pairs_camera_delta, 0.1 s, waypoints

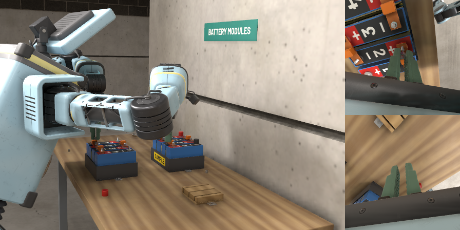R -13 75 1294, -3 99 17, -9 17 -98, 13. L -300 83 1540, -3 98 18, -100 -4 8, 9. Base. Camera 495, 3 -98 -17

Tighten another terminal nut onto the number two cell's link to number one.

R: position x=+0 y=+0 z=+0 rotation rx=+0.5 ry=+0.1 rz=+0.4 | L: position x=+0 y=+0 z=+1 rotation rx=-0.1 ry=+0.1 rz=+0.0 grip=-9 | base forward=+0 left=+0 turn_left=+0.0
